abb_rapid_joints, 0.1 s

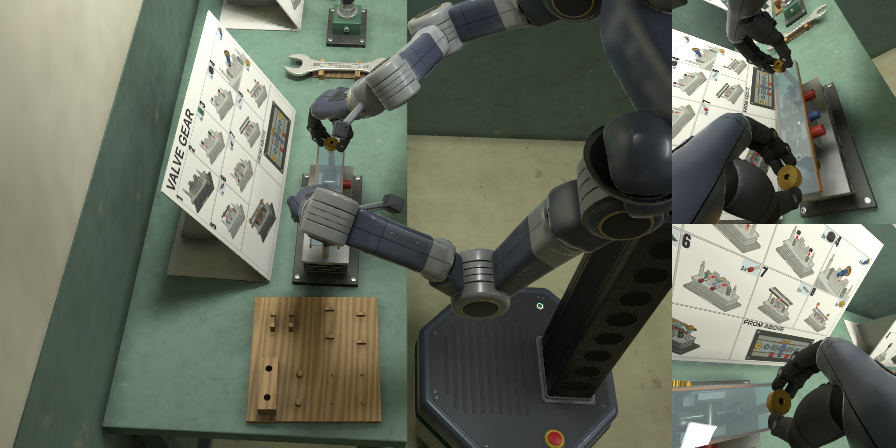R joints 20 49 -71 103 11 -114 85, 476 -93 142, -1 1 -100, 83 -56 -1, 19, tips 12 29 124, 23 64 125, 6 63 124, -9 41 57, -22 41 51. L joints -2 32 4 93 36 -110 -58, 476 103 142, 0 0 -100, -28 96 0, 19, tips 14 -30 125, 23 -64 125, 6 -63 125, -10 -43 56, -22 -42 51. Torso joints 666. Base. Camera 416 814 1217, 3 -56 -83, -100 -5 0
T_ROB_R: MoveAbsJ [19.6,49.2,-71.3,102.6,10.8,-114.4,85.4], vmax, fine, tool0;
T_ROB_R: g_MoveTo 19.4;
T_ROB_R: Set_thumb [12.0,28.9,123.8];
T_ROB_R: Set_index [23.3,63.6,124.7];
T_ROB_R: Set_middle [6.0,63.0,124.1];
T_ROB_R: Set_ring [-9.4,40.8,56.9];
T_ROB_R: Set_little [-21.5,41.0,51.3];
T_ROB_L: MoveAbsJ [-2.1,32.2,4.1,93.1,35.9,-110.2,-58.1], vmax, fine, tool0;
T_ROB_L: g_MoveTo 18.6;
T_ROB_L: Set_thumb [14.4,-29.6,124.5];
T_ROB_L: Set_index [23.4,-63.7,125.1];
T_ROB_L: Set_middle [6.1,-62.8,125.1];
T_ROB_L: Set_ring [-10.0,-43.2,55.7];
T_ROB_L: Set_little [-21.8,-41.6,51.0];
Set_torso [665.7];
Set_base [0.0,0.0,0.0];

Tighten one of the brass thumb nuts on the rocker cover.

T_ROB_R: MoveAbsJ [18.4,62.5,-82.0,97.9,27.3,-115.6,107.0], vmax, fine, tool0;
T_ROB_R: g_MoveTo 5.2;
T_ROB_R: Set_thumb [19.1,39.3,121.8];
T_ROB_R: Set_index [22.7,61.0,124.5];
T_ROB_R: Set_middle [6.0,61.7,123.4];
T_ROB_R: Set_ring [-10.5,42.3,56.1];
T_ROB_R: Set_little [-21.2,40.8,51.5];
T_ROB_L: MoveAbsJ [-0.8,35.2,2.9,87.9,39.5,-114.1,-66.5], vmax, fine, tool0;
T_ROB_L: g_MoveTo 3.5;
T_ROB_L: Set_thumb [16.1,-50.2,118.0];
T_ROB_L: Set_index [21.6,-52.6,121.9];
T_ROB_L: Set_middle [5.7,-53.2,121.1];
T_ROB_L: Set_ring [-10.2,-43.5,55.4];
T_ROB_L: Set_little [-21.4,-41.6,51.0];
Set_base [0.1,0.0,0.0];
